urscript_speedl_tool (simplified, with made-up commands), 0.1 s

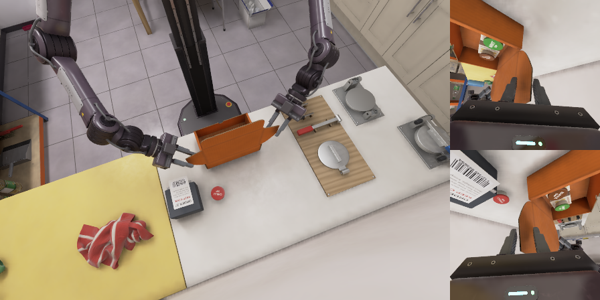R -156 675 220, 78 62 -13, 17 -1 99, 32. L 144 675 330, -51 61 -60, 77 1 -64, 32. Base. Camera 847, -5 93 35, 100 5 0

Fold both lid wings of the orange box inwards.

right: speedl(in_tool([0.010, 0.072, -0.009, 0.18, -0.02, 0.11]), a=5)
right: rq_move(199)
left: speedl(in_tool([0.008, -0.072, -0.010, -0.19, 0.02, -0.09]), a=5)
left: rq_move(200)
set_base([0.000, 0.000, 0.00])
